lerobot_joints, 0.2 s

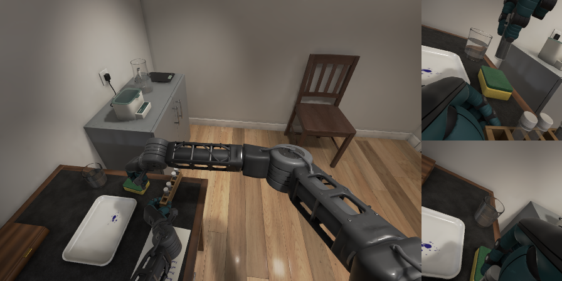R joints 72 37 -76 79 56 -55 32, 694 -173 149, 2 1 -100, 97 26 3, 7, tips 15 35 124, 24 57 125, 7 57 125, -10 42 59. L joints 50 -11 -83 46 -17 -42 153, 645 -212 22, 43 -71 -56, -85 -52 0, 26, tips 15 -25 124, 24 -66 125, 7 -67 125, -10 -42 57. Torso joints 309. Base. Camera 219 -59 730, 53 -52 -67, -71 -71 0
{"right_j1.pos": 71.6, "right_j2.pos": 37.2, "right_j3.pos": -76.3, "right_j4.pos": 79.3, "right_j5.pos": 56.4, "right_j6.pos": -55.3, "right_j7.pos": 31.6, "right_grip.pos": 7, "right_thumb_x.pos": 15.3, "right_thumb_y.pos": 35.4, "right_thumb_z.pos": 123.9, "right_index_x.pos": 23.6, "right_index_y.pos": 57.0, "right_index_z.pos": 125.0, "right_middle_x.pos": 6.6, "right_middle_y.pos": 57.3, "right_middle_z.pos": 125.0, "right_ring_x.pos": -10.0, "right_ring_y.pos": 41.8, "right_ring_z.pos": 59.2, "left_j1.pos": 50.2, "left_j2.pos": -11.3, "left_j3.pos": -82.8, "left_j4.pos": 45.9, "left_j5.pos": -16.9, "left_j6.pos": -42.3, "left_j7.pos": 152.7, "left_grip.pos": 28, "left_thumb_x.pos": 15.0, "left_thumb_y.pos": -25.0, "left_thumb_z.pos": 124.0, "left_index_x.pos": 23.5, "left_index_y.pos": -65.6, "left_index_z.pos": 125.2, "left_middle_x.pos": 6.7, "left_middle_y.pos": -67.4, "left_middle_z.pos": 125.0, "left_ring_x.pos": -10.2, "left_ring_y.pos": -42.1, "left_ring_z.pos": 56.8, "t1.pos": 309.2, "forward.pos": 0.0, "left.pos": 0.0, "turn_left.pos": 0.0}

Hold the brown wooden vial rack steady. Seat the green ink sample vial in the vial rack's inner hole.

{"right_j1.pos": 70.7, "right_j2.pos": 43.0, "right_j3.pos": -74.5, "right_j4.pos": 77.5, "right_j5.pos": 68.3, "right_j6.pos": -50.9, "right_j7.pos": 12.8, "right_grip.pos": 0, "right_thumb_x.pos": 16.1, "right_thumb_y.pos": 43.5, "right_thumb_z.pos": 121.4, "right_index_x.pos": 23.3, "right_index_y.pos": 53.6, "right_index_z.pos": 124.0, "right_middle_x.pos": 6.5, "right_middle_y.pos": 53.9, "right_middle_z.pos": 123.3, "right_ring_x.pos": -10.0, "right_ring_y.pos": 42.7, "right_ring_z.pos": 57.5, "left_j1.pos": 50.2, "left_j2.pos": -11.3, "left_j3.pos": -82.8, "left_j4.pos": 46.0, "left_j5.pos": -16.8, "left_j6.pos": -42.3, "left_j7.pos": 152.6, "left_grip.pos": 12, "left_thumb_x.pos": 15.4, "left_thumb_y.pos": -31.1, "left_thumb_z.pos": 122.8, "left_index_x.pos": 23.2, "left_index_y.pos": -63.7, "left_index_z.pos": 124.0, "left_middle_x.pos": 6.4, "left_middle_y.pos": -63.5, "left_middle_z.pos": 123.9, "left_ring_x.pos": -10.2, "left_ring_y.pos": -42.1, "left_ring_z.pos": 56.7, "t1.pos": 308.3, "forward.pos": 0.0, "left.pos": -0.1, "turn_left.pos": 0.0}
